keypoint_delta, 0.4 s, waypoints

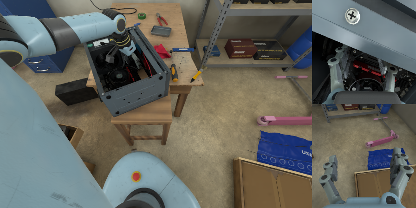R 504 366 63, 43 52 74, 90 -21 -38, 104. L -108 468 517, 17 97 18, 74 0 -68, 57. Camera 980, 0 86 51, 100 0 0

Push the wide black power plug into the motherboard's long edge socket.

R500500500501500500500500499 L494517521492500460536498506
